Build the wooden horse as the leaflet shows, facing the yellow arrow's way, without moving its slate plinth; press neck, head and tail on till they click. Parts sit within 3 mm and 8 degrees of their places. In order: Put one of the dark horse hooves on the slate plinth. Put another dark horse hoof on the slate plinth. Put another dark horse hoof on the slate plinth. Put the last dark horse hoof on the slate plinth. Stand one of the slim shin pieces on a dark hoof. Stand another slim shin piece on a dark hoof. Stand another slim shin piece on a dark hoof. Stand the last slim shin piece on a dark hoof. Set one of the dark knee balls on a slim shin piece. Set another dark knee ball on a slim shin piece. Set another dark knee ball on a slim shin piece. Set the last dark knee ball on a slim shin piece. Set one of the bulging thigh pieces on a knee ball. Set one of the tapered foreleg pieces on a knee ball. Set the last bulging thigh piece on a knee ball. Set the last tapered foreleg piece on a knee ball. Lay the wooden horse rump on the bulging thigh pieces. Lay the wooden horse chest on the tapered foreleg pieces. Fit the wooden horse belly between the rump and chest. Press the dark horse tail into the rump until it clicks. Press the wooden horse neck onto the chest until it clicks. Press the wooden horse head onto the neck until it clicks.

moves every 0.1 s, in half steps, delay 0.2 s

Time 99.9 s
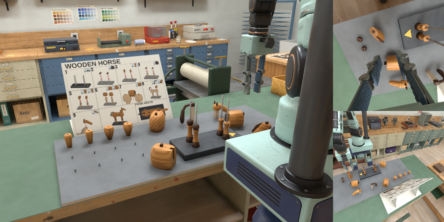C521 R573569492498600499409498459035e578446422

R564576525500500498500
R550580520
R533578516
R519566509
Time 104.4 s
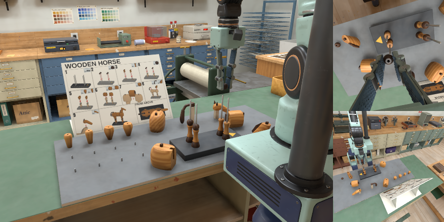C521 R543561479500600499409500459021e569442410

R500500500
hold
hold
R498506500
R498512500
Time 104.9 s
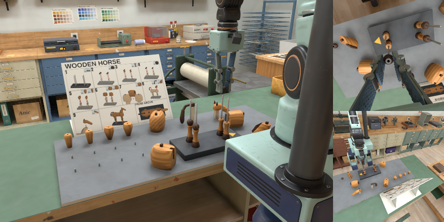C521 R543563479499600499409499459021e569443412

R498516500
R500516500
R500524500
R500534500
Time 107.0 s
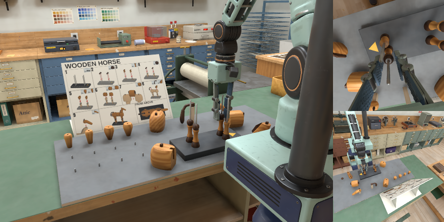C521 R543588479499600499409499459035e568449430

R500474500
R500448500
R500422500
R504408500
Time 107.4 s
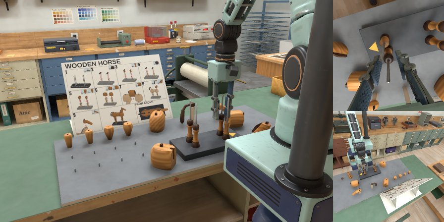C521 R543586479499600499409499459035e568449428

R516404505
R535416508
R563458515
R586502520
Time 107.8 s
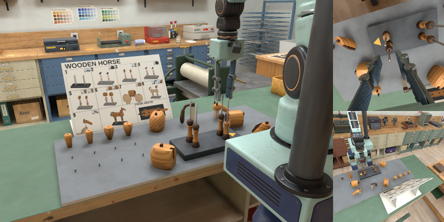C521 R545565479499600500409499459035e570443411

R592536523
R590550522
R584556518
R582560518
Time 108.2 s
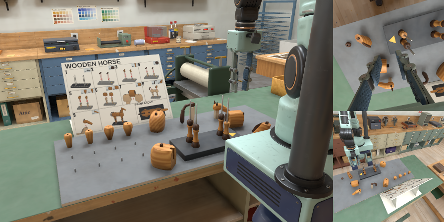C521 R560565483499600499409498459035e573443413

R580562518
R582564518
R582564518
R578560518502500498500
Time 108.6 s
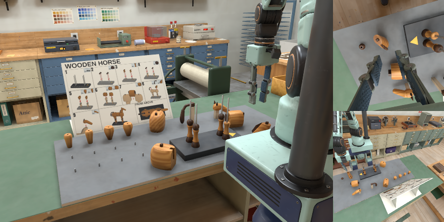C521 R578577487498600499409498459035e579447424

R565560515e541532545
R553556512
R535548508
R516534505
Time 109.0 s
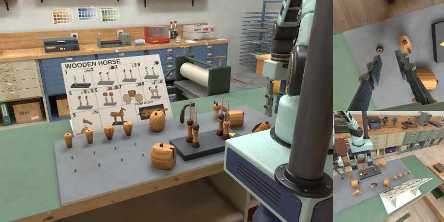C521 R594591491499600499409499459035e588454435

R506518502
hold
hold
hold
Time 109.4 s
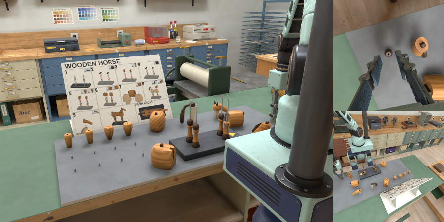C521 R599599493499600499409499459035e592459441

R498518500
R500536500
R500540500
R500532500
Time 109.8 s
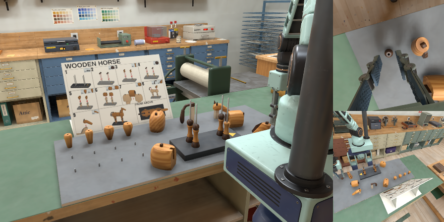C521 R599602492499600500409499459035e592460443

R500524500
R500516500
R500508500
hold
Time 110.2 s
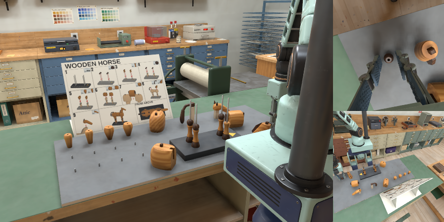C521 R599608492499600500409499459035e593463446

hold
hold
R500500500500500500481
hold
hold
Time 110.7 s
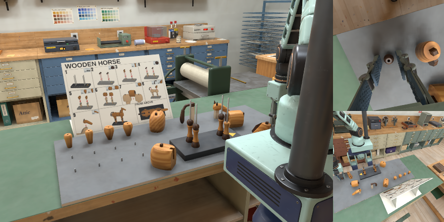C521 R599609492499600500409499459035e593464447

hold
hold
hold
R500486500500500500492
R500462500
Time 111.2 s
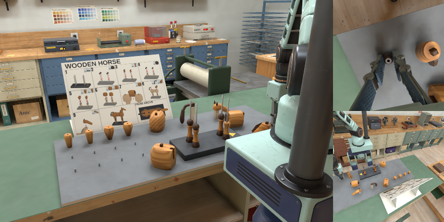C521 R599609493499600500409499459021e593464447

R494438496
R481422493
R465420486
R446426480
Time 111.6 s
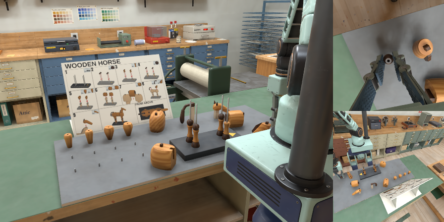C521 R599601492499600500409499459021e592459442

R432438475
R426446471
R424450469
R422450470
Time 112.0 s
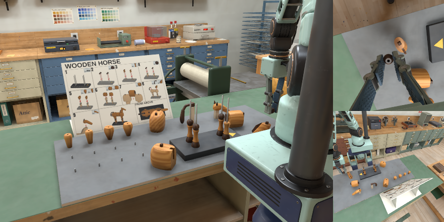C521 R588585488500600500409500459021e584450429

R424452469
R424450471
R424450469
R422450470
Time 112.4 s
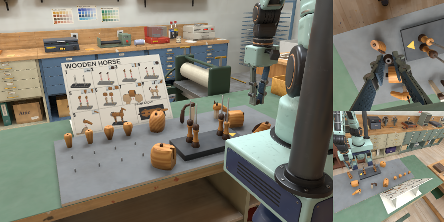C521 R571574481500600500409500459021e576444417

R426456473
R434466475
R446482480
R465504488
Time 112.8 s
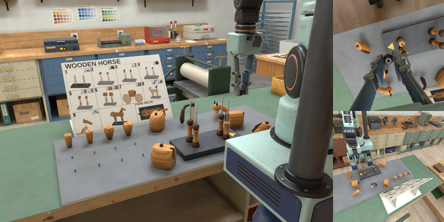C521 R555563475500600500409500459021e571441406

R480514495
hold
hold
hold
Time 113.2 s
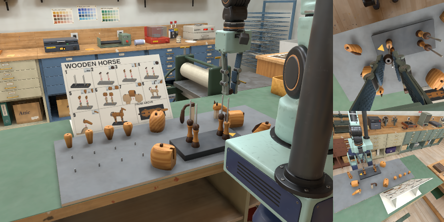C521 R546563471500600499409500459021e570441404

R500506498
R500512498
R500516498
R500516500
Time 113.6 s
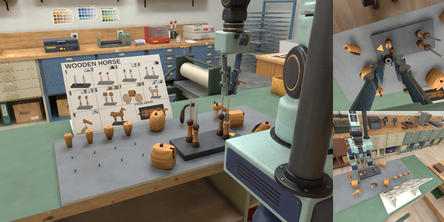C521 R546563471500600499409499459021e570441405

R500522500
R500532500
R500550500
R500562500
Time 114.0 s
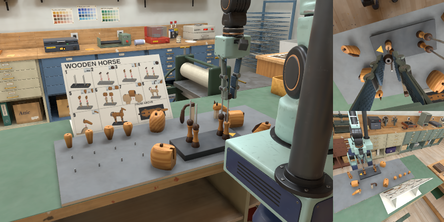C521 R546567471500600499409499459021e570442407

R500564500
R500560500
R500544500
R500532498
